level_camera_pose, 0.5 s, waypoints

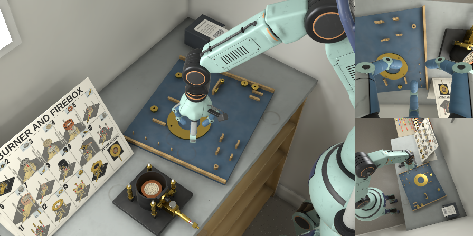R 47 1084 826, -1 100 -2, -91 -2 -42, 54, tips 0 -35 136, 30 18 136, -30 17 136. Base. Camera 1229, 0 78 62, 100 0 0
R512771457499600498409498458054t500500500i500500500m500500500 B500500500

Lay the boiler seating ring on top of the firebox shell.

R521784479499600500410499455053 B499500500
